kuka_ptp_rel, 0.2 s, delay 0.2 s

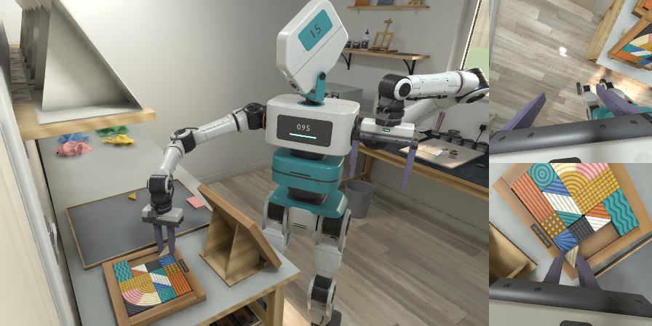R joints 70 46 -77 71 -103 84 13, 548 -343 52, 0 0 -100, 21 -98 0, 31. L joints -11 130 37 114 -46 91 -138, 340 281 382, 0 0 -100, 0 -100 0, 128. Torso joints 397. Base. Camera 1264 307 804, -82 -40 -41, -44 90 1

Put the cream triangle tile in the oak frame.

R: PTP_REL {A1 0.00, A2 0.02, A3 -0.01, A4 0.14, A5 -0.01, A6 0.02, A7 0.12}
R: GRIP(46.0)
